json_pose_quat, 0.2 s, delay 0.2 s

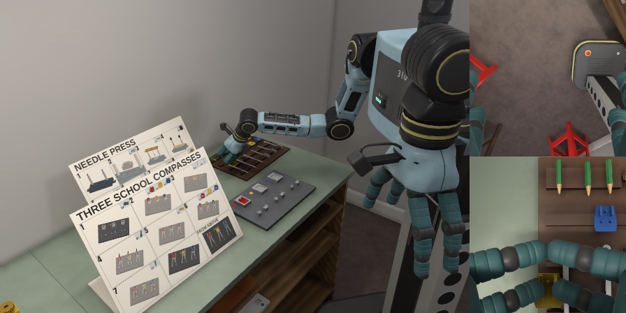R 471 -470 58, 33 -38 -87, -76 -65 0, 0, tips 19 -7 108, 19 7 108, -19 11 110, -19 -11 110. L 352 447 468, 0 0 -100, 0 -100 0, 112, tips 19 66 131, 19 -66 131, -19 -66 131, -19 66 131. Base. Camera 622 794 814, -12 -85 -51, -98 17 -5
{"right": {"position": [0.471, -0.470, 0.058], "rotation": [0.107, 0.877, -0.404, 0.237], "gripper": 0.000, "thumb": [0.019, -0.007, 0.108], "index": [0.019, 0.007, 0.108], "middle": [-0.019, 0.011, 0.110], "ring": [-0.019, -0.011, 0.110]}, "left": {"position": [0.352, 0.447, 0.468], "rotation": [0.000, 1.000, 0.000, -0.002], "gripper": 0.112, "thumb": [0.019, 0.066, 0.131], "index": [0.019, -0.066, 0.131], "middle": [-0.019, -0.066, 0.131], "ring": [-0.019, 0.066, 0.131]}, "base": [0.000, 0.000, 0.000]}

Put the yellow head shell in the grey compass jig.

{"right": {"position": [0.422, -0.363, 0.057], "rotation": [0.110, 0.873, -0.414, 0.232], "thumb": [0.019, -0.006, 0.108], "index": [0.019, 0.006, 0.107], "middle": [-0.019, 0.008, 0.108], "ring": [-0.019, -0.008, 0.108]}, "left": {"position": [0.352, 0.448, 0.468], "rotation": [0.001, 1.000, 0.000, -0.001]}}
